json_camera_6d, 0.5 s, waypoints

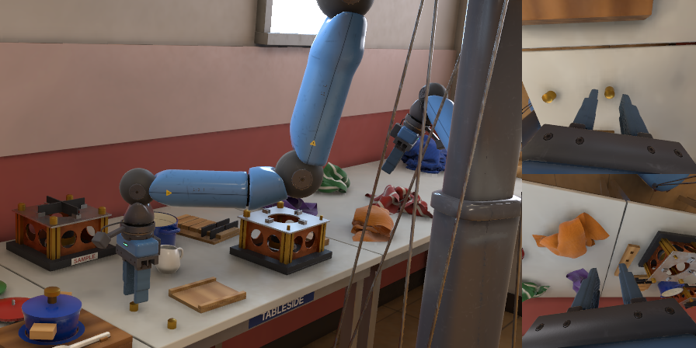R 352 -20 1892, -46 82 35, -35 19 -92, 34. L -257 243 1412, -7 97 23, -60 -22 77, 37. Base. Camera 613, 7 -97 -23
{"right": {"position": [0.352, -0.020, 1.892], "rotation": [0.817, 0.541, -0.201, -0.352, 0.191, -0.916], "gripper": 0.034}, "left": {"position": [-0.257, 0.243, 1.412], "rotation": [-0.800, 0.084, -0.594, -0.596, -0.224, 0.771], "gripper": 0.037}, "base": [0.000, 0.000, 0.000]}

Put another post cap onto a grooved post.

{"right": {"position": [0.353, -0.020, 1.892], "rotation": [0.817, 0.540, -0.201, -0.351, 0.190, -0.917], "gripper": 0.034}, "left": {"position": [-0.260, 0.267, 1.417], "rotation": [-0.807, 0.075, -0.586, -0.587, -0.224, 0.778], "gripper": 0.037}, "base": [0.000, 0.000, 0.000]}
